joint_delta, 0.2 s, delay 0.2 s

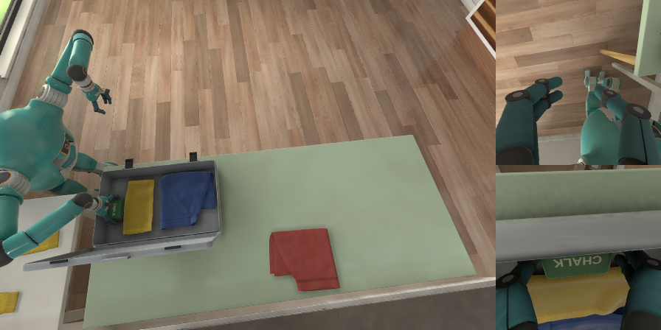R joints 119 92 -91 125 97 -69 -44, 447 -253 31, 6 10 -99, -21 97 9, 114, tips 0 -67 146, 12 65 147, -12 64 147. L joints 148 94 -80 132 -53 99 -18, 337 232 222, 0 1 -100, 0 -100 -1, 47, tips 0 33 146, 12 -32 147, -12 -32 147. Torso joints 340. Base. Camera 1138 -510 1269, -3 41 -91, 100 9 0

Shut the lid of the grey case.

R512506512499518481496499t500500500i500500500m500500500 L500500500500500500500501t500500500i500500500m500500500 B500500500
